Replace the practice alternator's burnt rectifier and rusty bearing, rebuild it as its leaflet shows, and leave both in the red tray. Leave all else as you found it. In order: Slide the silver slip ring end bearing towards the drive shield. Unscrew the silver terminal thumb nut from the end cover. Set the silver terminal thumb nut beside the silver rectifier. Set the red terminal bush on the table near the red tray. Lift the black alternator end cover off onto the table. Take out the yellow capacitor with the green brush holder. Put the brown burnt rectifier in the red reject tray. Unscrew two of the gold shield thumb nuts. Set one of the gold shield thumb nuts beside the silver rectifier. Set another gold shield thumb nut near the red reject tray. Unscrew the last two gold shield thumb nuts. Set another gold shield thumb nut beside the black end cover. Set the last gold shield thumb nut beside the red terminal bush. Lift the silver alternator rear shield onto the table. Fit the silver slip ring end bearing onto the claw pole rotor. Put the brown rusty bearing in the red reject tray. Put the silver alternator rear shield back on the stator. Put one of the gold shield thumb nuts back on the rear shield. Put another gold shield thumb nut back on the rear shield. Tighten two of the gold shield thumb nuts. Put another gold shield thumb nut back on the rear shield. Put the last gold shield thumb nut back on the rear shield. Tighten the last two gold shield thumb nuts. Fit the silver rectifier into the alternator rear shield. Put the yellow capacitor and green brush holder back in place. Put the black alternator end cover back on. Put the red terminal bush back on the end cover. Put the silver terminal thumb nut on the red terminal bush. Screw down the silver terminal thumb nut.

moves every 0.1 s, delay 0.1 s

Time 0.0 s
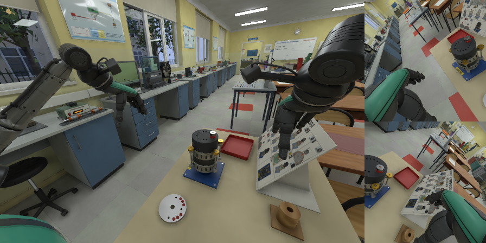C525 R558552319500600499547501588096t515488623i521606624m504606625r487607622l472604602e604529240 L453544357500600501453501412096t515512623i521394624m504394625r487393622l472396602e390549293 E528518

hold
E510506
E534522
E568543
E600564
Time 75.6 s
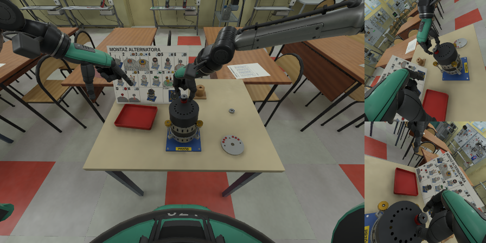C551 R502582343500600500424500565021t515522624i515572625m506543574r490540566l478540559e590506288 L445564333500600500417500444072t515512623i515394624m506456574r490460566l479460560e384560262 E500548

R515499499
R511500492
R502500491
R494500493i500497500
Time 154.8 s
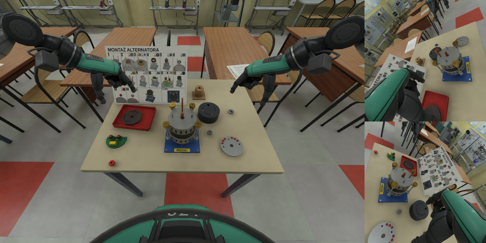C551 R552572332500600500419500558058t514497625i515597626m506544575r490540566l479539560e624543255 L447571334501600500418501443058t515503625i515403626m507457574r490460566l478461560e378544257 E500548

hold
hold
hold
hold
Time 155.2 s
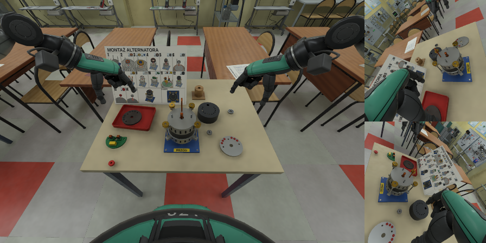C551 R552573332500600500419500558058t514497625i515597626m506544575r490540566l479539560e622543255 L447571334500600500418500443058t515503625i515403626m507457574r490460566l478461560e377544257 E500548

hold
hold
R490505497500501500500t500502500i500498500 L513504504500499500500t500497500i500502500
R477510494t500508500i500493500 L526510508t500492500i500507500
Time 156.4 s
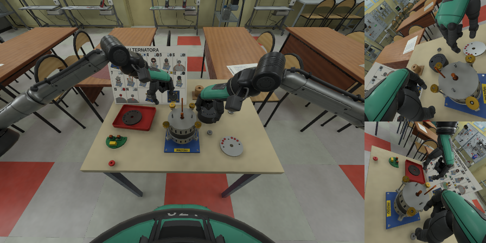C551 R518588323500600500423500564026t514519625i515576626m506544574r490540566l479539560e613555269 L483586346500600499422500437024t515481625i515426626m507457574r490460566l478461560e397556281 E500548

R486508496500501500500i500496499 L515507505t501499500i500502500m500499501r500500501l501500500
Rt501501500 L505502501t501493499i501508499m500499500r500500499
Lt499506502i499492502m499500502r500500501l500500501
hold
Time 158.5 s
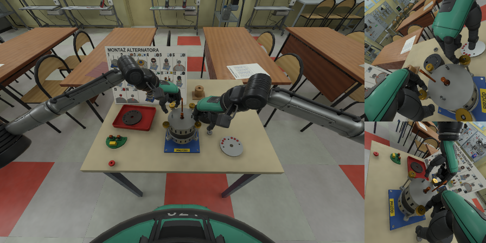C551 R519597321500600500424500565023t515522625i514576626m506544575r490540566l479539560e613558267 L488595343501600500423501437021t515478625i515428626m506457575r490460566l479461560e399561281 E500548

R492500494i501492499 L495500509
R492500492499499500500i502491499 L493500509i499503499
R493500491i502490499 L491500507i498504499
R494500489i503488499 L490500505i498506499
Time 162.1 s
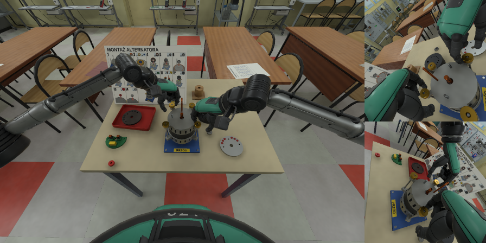C551 R517597319500600500424500565024t515522625i514578626m506544575r490540566l479539560e612559268 L486595345501600500422501437023t515478625i516424626m506456574r490460566l479461560e399560281 E500548

R497500487i502489499 L488499502
R502500487i502487499 L488499499i500510498
R507500490i502486499 L491500494i501512498
R508500492i501487498 L494500493i502512498
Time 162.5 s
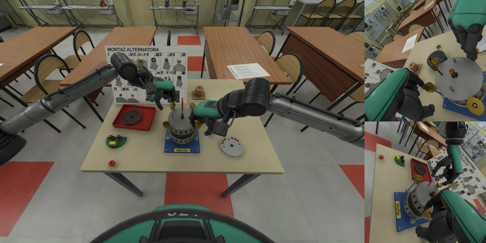C551 R516597315500600500424500565023t515522625i516576626m506544575r490540566l479539560e613559267 L482595347501600500423501437023t515478625i514424626m506456574r490460566l479461560e398560280 E500548

R497500492i500490498 L496500504
R485499495i499496499 L500500515
R487500517i499505501 L519500510i500499500e515499514
R499500537i499508501 L535500495i500495501
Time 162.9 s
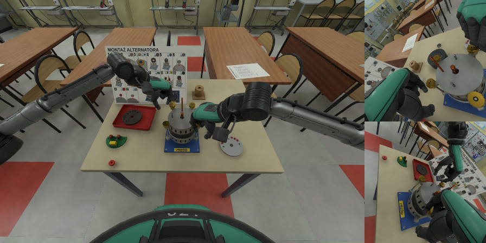C551 R514597313500600500424500565016t515522625i517563624m506544575r490540566l479539560e611560268 L480595350501600500423501437018t515478625i516435624m506456574r490460566l479461560e398560280 E500548

R514499525i499507501 L522499483i500494502
R522499500i499505501e515488486 L499499478i500496501
R512499489 L491498487
R498499492 L494499500i499501500
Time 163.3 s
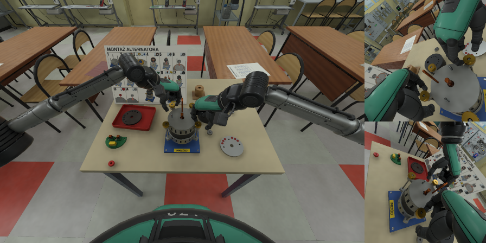C551 R518597321500600499424500565021t515522625i515573626m506544575r490540566l479539560e612558267 L488595344501600500423501437021t515478625i515428626m506456574r490460566l479461560e399560281 E500548

R492500494i501494499 L495500507i500505499
R491500493i502491499 L494500509i500506499
R493500491i502490499 L491500507i499507499
R494500488i502489499 L490499504i499508499
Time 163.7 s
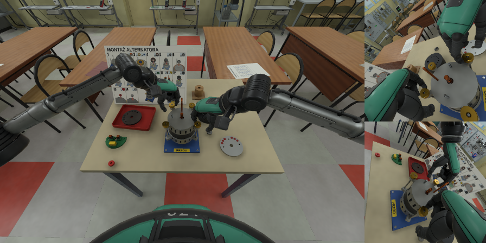C551 R517597319500600500424500565024t515522625i514578626m506544575r490540566l479539560e612558268 L486595346501600500422501437023t515478625i516424626m506456574r490460566l479461560e399560281 E500548

R497500487i502487499 L489499502i499509499
R501500487i502486498 L489500499i501511499
R507500490i501485498 L491500494i501512498
R508500493 L493500493i502512498
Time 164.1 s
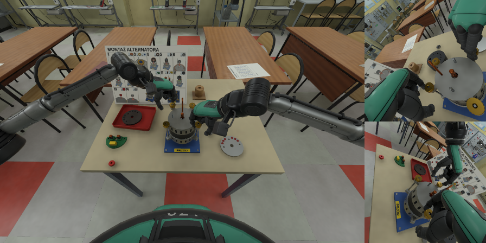C551 R516597315500600500424500565022t515522625i516575626m506544575r490540566l479539560e613558267 L482595347501600500423501437023t515478625i513424626m506456574r490460566l479461560e398559280 E500548

R497499493i500492498 L496500504i502511498
R485499494i500498499 L500500515
R488500513i499505501 L515499510i500500501
R498500531i499508502 L529499497i499495501
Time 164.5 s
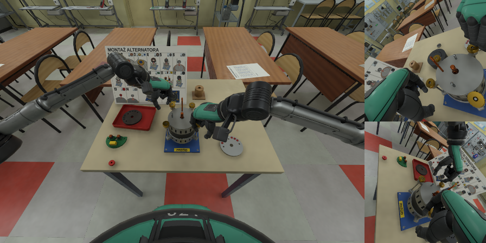C551 R514597313500600500424500565016t515522625i516563624m506544575r490540566l479539560e612559268 L480595350501600500423501437017t515478625i516435624m506456574r490460566l479461560e397559280 E500548

R502500525 L524500494i499494501
Ri499504501 L511500495i500496501
R501499500i499503500
L500499499500500500500i500499500
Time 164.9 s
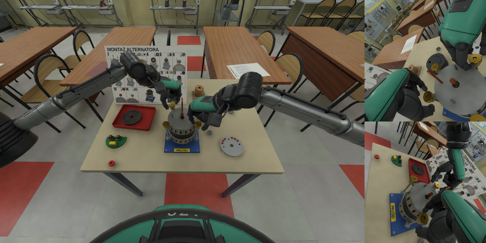C551 R513597321500600499424501565020t515522625i516570626m506544575r490540566l479539560e609560271 L488595348501600500423500437020t515478625i515430625m506456574r490460566l479461560e402560283 E500548

L499500500
hold
hold
R507499503 L503500492
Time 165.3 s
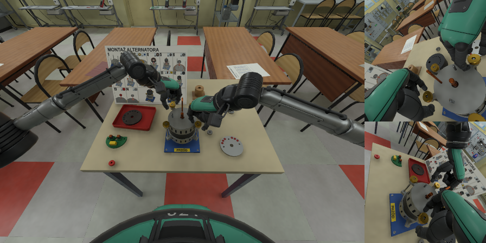C551 R514597321500600500424500565021t515522625i515572625m506544575r490540566l479539560e609560271 L489595348501600500423500437021t515478625i515429625m506456574r490460566l479461560e403560283 E500548

R514498506 L504499485
R514498500 L497500486
R510500492 L490500492
R501500491 L491500499
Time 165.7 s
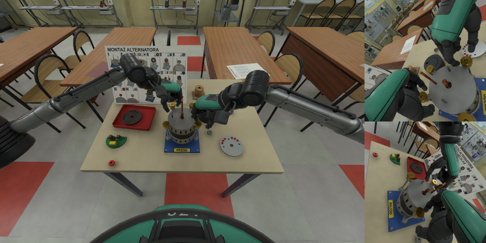C551 R518596322500600500424500565021t515522625i515572625m506544575r490540566l479539560e611558269 L489595344500600500423500437021t515478625i515429625m506456574r490460566l479461560e401561282 E500548

R495500494500501500500i501497500 L494500506
R492500494i501494500 L495500509i500504500
R491501492i502493500 L493499508500499501500i499505500
R492501490i502491499 L491499507i499506499
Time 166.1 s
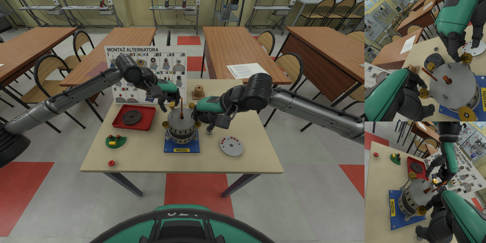C551 R517596320500600500425500566023t515522625i514577626m506544575r490540566l479539560e612558268 L487595345501600500422501437023t515478625i516425626m506456574r490460566l479461560e399560281 E500548

R494500489i502490499 L490499505i499508499e497495499
R498500488i502488498 L489500502i500510498
R501500487i502487498 L489500499i501511498
R506501489i501486498 L491500494i501512498
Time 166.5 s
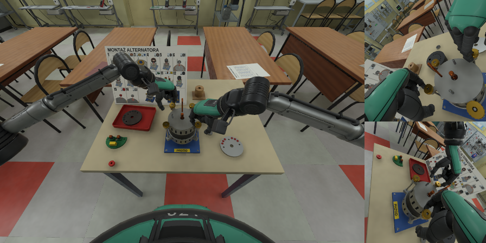C551 R515597317500600500424500565024t515522625i515578626m506544575r490540566l479539560e612559267 L483595347500600500423500436024t515478625i514423626m506456574r490460566l479461560e399559280 E500548

R508500493i501487498 L494499493
R497500493i500491498 L495499504i502510499
R485500495i499497499 L500500516i501506499
R487500517i499505501 L519500510i500500501
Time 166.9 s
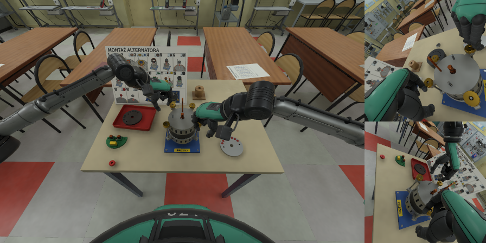C551 R516597313500600500424500565017t515522625i517563624m506544575r490540566l479539560e613559266 L480595348500600500423500436018t515478625i515433624m506456574r490460566l479461560e397559280 E500548

R499500538i499508502 L535500495i499494501
R514499525 L522499483
R522498500i499504501 L500499477i500496500
R513499489 L491498487i500498500
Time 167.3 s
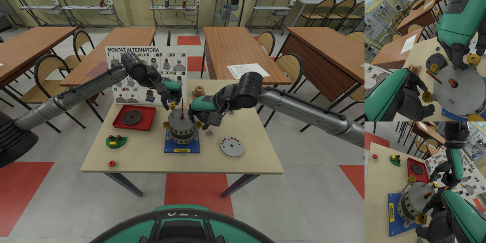C551 R515597322500600499424501565020t515522625i516570625m506544575r490540566l479539560e610560269 L489596346500600499423500436020t515478625i515431625m506456574r490460566l479461560e402560282 E500548

R498499492 L493499500
R492500494i501494499 L494500507
R491500493i502492499 L493500509i500506500
R493500491i502491499 L491500508i499507500
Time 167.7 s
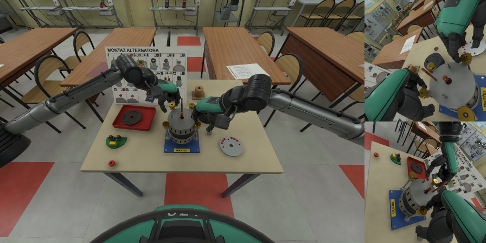C551 R517597320500600500425500566024t515522625i513578626m506544575r490540566l479539560e612559268 L487595345500600500423500437023t515478625i516424626m506456574r490460566l479461560e399560281 E500548

R494500489i502489499e501498501 L490500505i499509499
R497500487i502488498 L489499501i500510499
R501500487i502487498 L489499498i501511498
R507500490i502486498 L491500494i501512498
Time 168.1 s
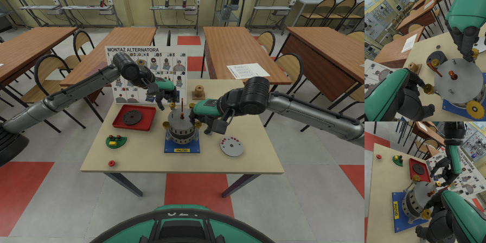C551 R515597317500600500424500565024t515522625i515577626m506544575r490540566l479539560e612559268 L483595347500600500423500436024t515478625i514423626m506456574r490460566l479461560e399560280 E500548

R508500492i501487498 L494500493i502512498
R497499492 L495499504i502510498
R485499495500500500500i499497499 L500499516e506496508
R487500517i499505501 L519500510i500499500
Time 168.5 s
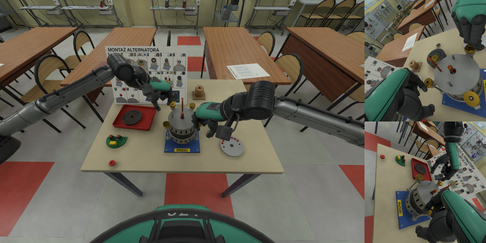C551 R516597313500600500424500565017t515522625i517564624m506544575r490540566l479539560e613558266 L480595348500600500423500436018t515478625i515434624m506456574r490460566l479461560e397560279 E500548

R499500538i499508502 L535500495i499495502
R514500525 L522500483i499494502
R522499500i499504501 L499499478i500496501
R512498489 L491498487i500498500
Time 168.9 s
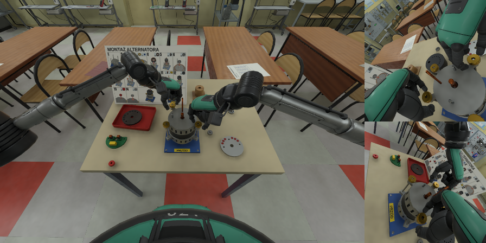C551 R515597322500600499424501565020t515522625i516570626m506544575r490540566l479539560e610559270 L489595346500600499423500436020t515478625i515430625m506456574r490460566l479461560e402560282 E500548

R498499492 L494499499
R492500494i501494499 L494500507i500505499
R491500493i502492499 L493500509i500506499
R493500490 L491500508i499507499
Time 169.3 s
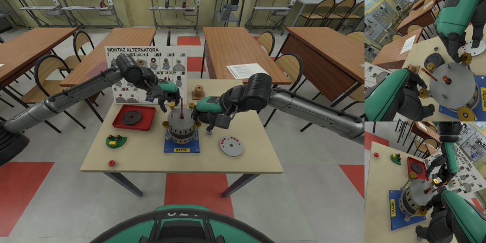C551 R517596320500600500425500566023t515522625i514577626m506544575r490540566l479539560e612558268 L487595345500600500423500437023t515478625i516424626m506456574r490460566l479461560e399560281 E500548

R494500488i502490498 L490500504i499508499
R497500487i502488498 L489499501i500509499
R501500487i502487498 L489500498i500511499
R506500490i501487498 L491500494i501512498
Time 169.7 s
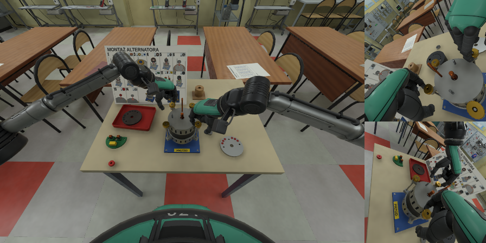C551 R515596316500600500424500565023t515522625i515577626m506544575r490540566l479539560e612559267 L483595347500600500423500436023t515478625i514423626m506456574r490460566l479461560e399559281 E500548

R508500493i500488498 L493500493
R497500492i500491498 L495500504i502510498
R485500495i499496499 L500500516
R488500517i499504501 L519499510i500500501
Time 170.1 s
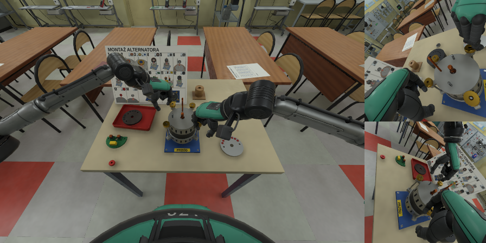C551 R516596313500600500424500565017t515522625i516564624m506544575r490540566l479539560e613559266 L480595347500600500423500436018t515478625i515434624m506456574r490460566l479461560e397559280 E500548

R500500537i499507502 L535500495i499495501
R513499525i499507502 L522500483i499494501
R522499500i499504501e515488486 L499499477i500496501
R512499489 L490498487
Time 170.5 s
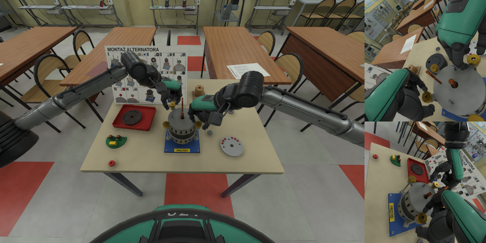C551 R515597322500600499424500565020t515522625i515570625m506544575r490540566l479539560e610560270 L489595346500600499423500436019t515478625i515431625m506456574r490460566l479461560e402560283 E500548

R498499492 L494499500i500501500
R491500494i501495499 L495501507i500506499
R491500493i502493499 L493501508i500507499
R493500491i502491499 L491500507i500507499
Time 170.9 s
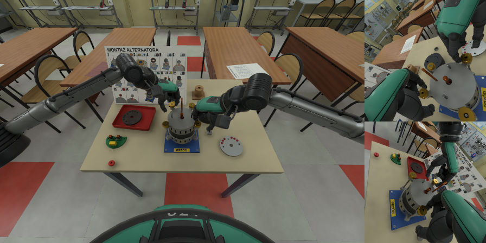C551 R517596320500600500425500566023t515522625i513577626m506544575r490540566l479539560e612558268 L487595345500600500423500437023t515478625i516424626m506456574r490460566l479461560e399560281 E500548

R494500489i502490499 L490499505e496495499
R497500487i502488499 L488499502i500509498
R501500487i502487498 L488500499i500511498
R506500489i502486498 L491500494i500512498
